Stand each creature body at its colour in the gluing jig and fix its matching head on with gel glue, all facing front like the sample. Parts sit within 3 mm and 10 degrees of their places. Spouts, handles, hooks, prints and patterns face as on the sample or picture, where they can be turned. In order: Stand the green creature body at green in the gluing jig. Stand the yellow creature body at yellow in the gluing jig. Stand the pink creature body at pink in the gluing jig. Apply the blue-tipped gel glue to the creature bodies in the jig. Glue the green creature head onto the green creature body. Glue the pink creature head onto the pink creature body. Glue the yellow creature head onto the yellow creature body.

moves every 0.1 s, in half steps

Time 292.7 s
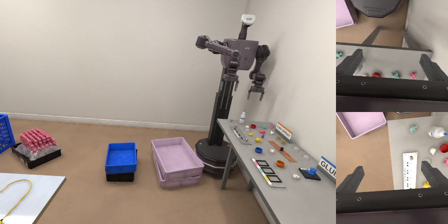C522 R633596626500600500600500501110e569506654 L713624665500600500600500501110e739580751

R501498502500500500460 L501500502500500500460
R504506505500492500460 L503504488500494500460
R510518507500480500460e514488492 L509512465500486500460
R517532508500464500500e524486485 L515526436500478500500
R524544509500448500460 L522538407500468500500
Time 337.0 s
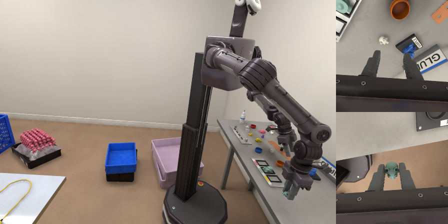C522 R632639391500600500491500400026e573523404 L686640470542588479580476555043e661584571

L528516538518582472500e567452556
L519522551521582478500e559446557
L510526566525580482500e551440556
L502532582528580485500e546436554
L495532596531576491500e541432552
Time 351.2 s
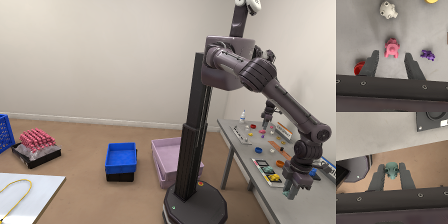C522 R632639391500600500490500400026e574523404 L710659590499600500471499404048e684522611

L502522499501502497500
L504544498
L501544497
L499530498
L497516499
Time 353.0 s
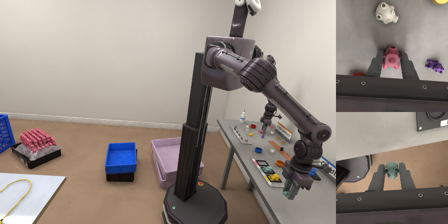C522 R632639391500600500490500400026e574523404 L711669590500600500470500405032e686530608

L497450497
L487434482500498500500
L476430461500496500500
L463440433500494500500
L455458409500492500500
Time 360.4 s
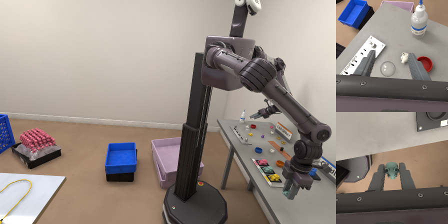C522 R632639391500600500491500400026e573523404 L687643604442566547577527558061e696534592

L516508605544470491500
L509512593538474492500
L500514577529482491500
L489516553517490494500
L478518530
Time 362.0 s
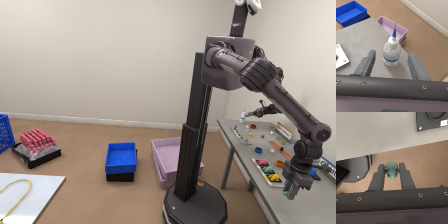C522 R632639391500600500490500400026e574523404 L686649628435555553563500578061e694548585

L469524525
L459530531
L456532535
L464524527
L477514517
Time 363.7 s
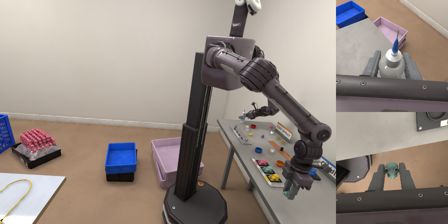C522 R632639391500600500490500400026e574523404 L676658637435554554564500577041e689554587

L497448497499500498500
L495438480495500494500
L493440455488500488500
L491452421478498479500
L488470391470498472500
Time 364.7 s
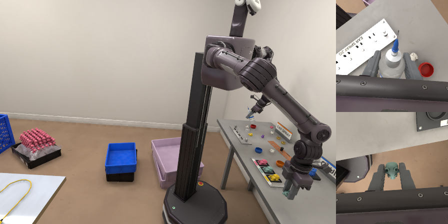C522 R632639391500600500490500400026e574523404 L674641593467592523565505576041e680516615

L490500375466500467500
L491500373465500465500
L490498375466500467500
L490500375466500467500
L490502375467500465500
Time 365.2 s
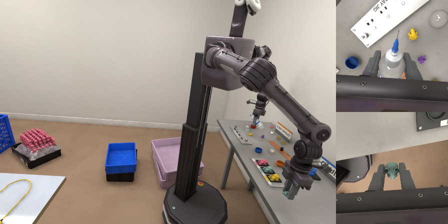C522 R632638391500600500490500400026e574523404 L673641558498600491567508574041e679516616

L492502374467502465500
L492500374467502465500
L491502381468502464500
L491504388471502465500e531602433
L489504389472500467500e508626431
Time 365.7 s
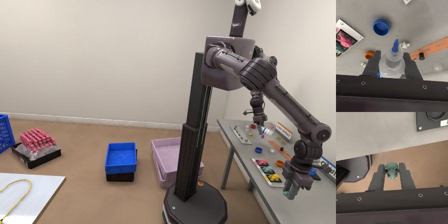C522 R632639391500600500491500400026e574523404 L672641524530588463570506571041e689534602

L486506386471500465500e494640417
L488506385470500463500
L488508380469500461500
L484510378469500461500e431622404
L484512378469500461500e403610430
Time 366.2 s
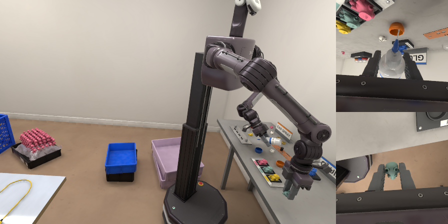C522 R632639391500600500490500400026e574523404 L670643491556560442570503571041e680570577

L485520397474500466500e398590449
L487528422480500474500e407566459
L490534454488500483500e427542474
L493540484e448524491
L496530500e471512500
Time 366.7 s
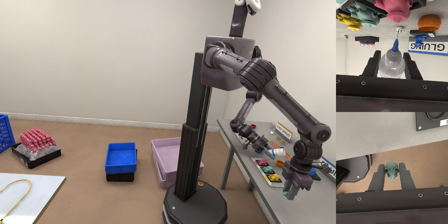C522 R632639391501600500490500400026e574523404 L668649473566538436570499572041e659585569

L497512503
hold
hold
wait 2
L499500503
L500500504
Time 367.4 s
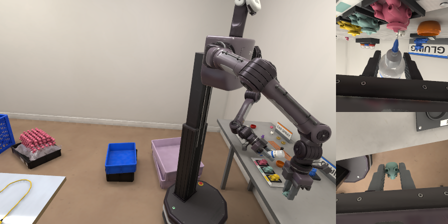C522 R632639391500600500491500400026e574523404 L668652473566538435570499571041e657586569

hold
hold
L511498491497500499500
R499498503 L525496478
L532494473
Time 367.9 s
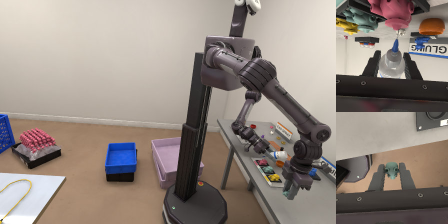C522 R632639391500600500490500400026e574523404 L672652470566537435570500571041e658586568

L530496473
L520504482
L511510491498500501500
L505508496
L504502498
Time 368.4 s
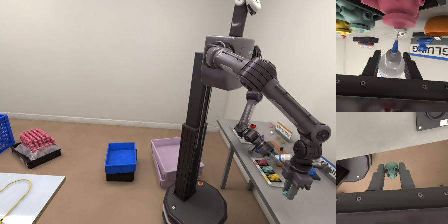C522 R632639391500600500491500400026e574523404 L676654466566537435570500571041e659586565

hold
L500498500
hold
hold
L499488498
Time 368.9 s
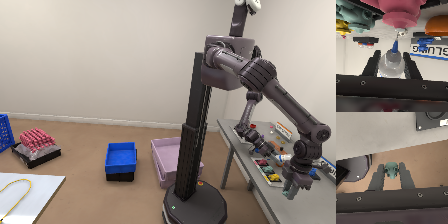C522 R632639391500600500490500400026e574523404 L676653465566537435570500571041e659586565

L498478490
L499480468
L497488444e494506452
L495498436
L497504444
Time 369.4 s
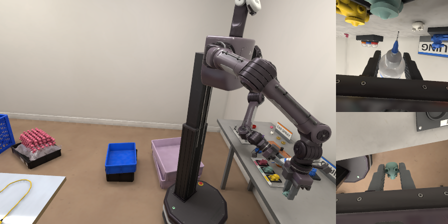C522 R632639391500600500490500400026e574523404 L676651453566537435570500571041e658587557

L499512468
L498516490
L500512500
L504504500
L504498498
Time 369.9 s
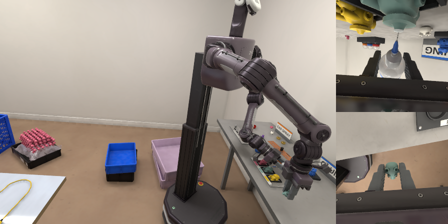C522 R632639391500600500490500400026e574523404 L676654449566537435570500571041e655587552

hold
hold
hold
hold
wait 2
L502498504
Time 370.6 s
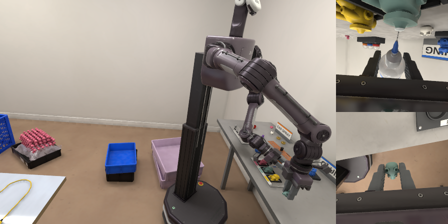C522 R632639391500600500490500400026e574523404 L676654449566537435570500571041e655587552

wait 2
L499498503
hold
L498492501
L498482496
L500478480
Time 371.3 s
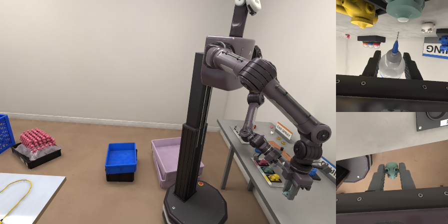C522 R632639391500600500491500400026e574523404 L676652448566537435570501571041e656587553

L501484453
L498494437
L497500440
L496508458
L498514481
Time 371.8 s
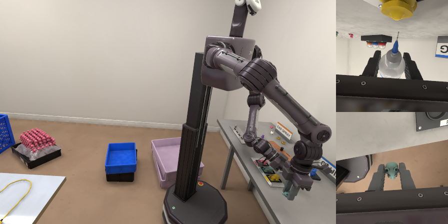C522 R632639391500600500491500400026e574523404 L676651434566537435570500571041e651587541

L500514496e492496477
L504506498
L506500499
hold
hold
L499498503
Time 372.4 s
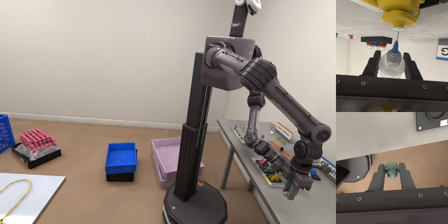C522 R632639391500600500491500400026e574523404 L677653433566537435570500571041e650586538

hold
L499484503
L499460503
R504496514 L501444517503500503500
R511494534 L502440539506500508500
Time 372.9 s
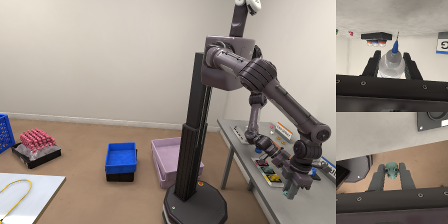C522 R632639393500600500490500400026e574523404 L676645435565540435570500571041e654586543

R522492563500498500500 L503450571512500517500e561488578
R532492591500496500500 L503466604520500524500e565480600
R541494606498496501500 L500480623521502528500e558470614
R542498613499496503500 L501488629522502530500
R542504613501496502500 L501494629525500531500
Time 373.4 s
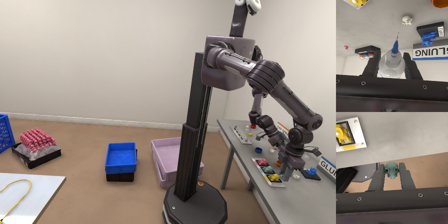C522 R643638419499600500494500400026e582524407 L677638465551566445570504571041e670579572

R540508609500496500500 L498498628525500531500
R536512604500496500500 L499500623525500531500
R535514596 L497500615524500529500
R533518593500498500500 L495502612522500525500e497440580
R532520591500496500500 L496504614522500525500e502442563
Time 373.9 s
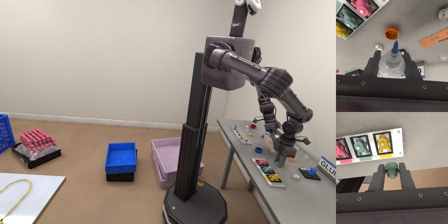C522 R653642447499600500497500400026e598531417 L677638497531587462569507572041e672562601

R532526591 L497504615523500527500e508442547
R531532585500498500500 L497506624527500530500
R527538575500498500500 L497506631527500532500
R515540548 L495506636527498532500
R504536518 L495506636529498531500
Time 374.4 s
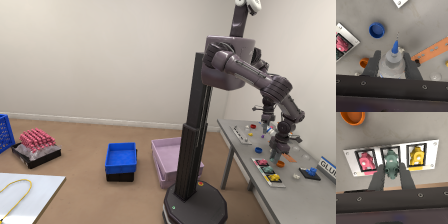C522 R660652466498600499499499400026e610540432 L677639532505599484568509573041e678541612

R496522502 L495504634529498531500
L495504634529498531500
R497500497 L496504633529498531500
R497498499500498500500 L498502632528500529500
L497502635528500529500
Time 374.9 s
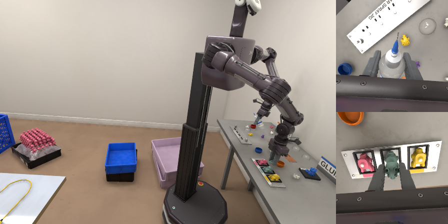C522 R660654465498600500499500400026e610542433 L677640568477597510565508575041e685518610

L496504633528500529500
L496504631530500528500
L497504629529500526500
L497506631529500526500
L497506629529500526500
